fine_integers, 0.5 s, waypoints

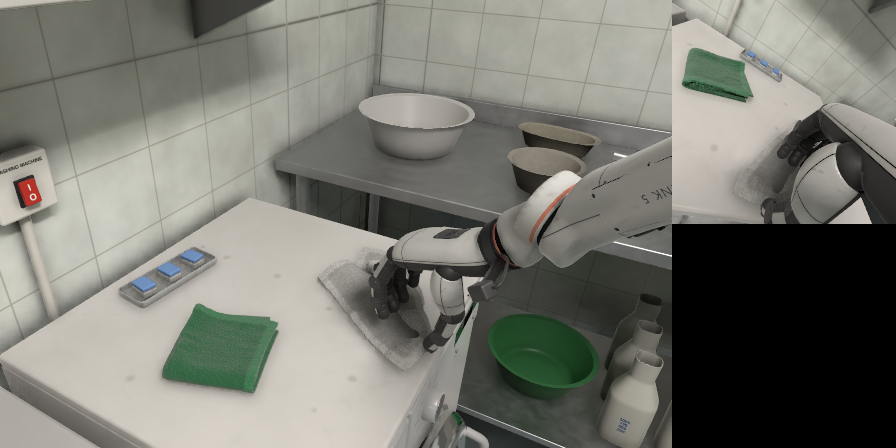R 542 131 46, 12 8 -99, 83 54 15, 62, tips 22 25 176, 30 108 178, 6 108 178, -17 109 173, -39 111 155. Camera -22 363 546, 85 -18 -49, -19 -98 2
54161,13058,4563,14552,26962,1961,6245,2164,2451,17623,3007,10819,17769,569,10833,17771,-1747,10882,17252,-3906,11132,15476

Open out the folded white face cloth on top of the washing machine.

51330,11768,4765,14614,27087,1531,6216,2163,2396,17619,2991,10877,17754,574,10873,17740,-1744,10905,17256,-3898,11140,15472
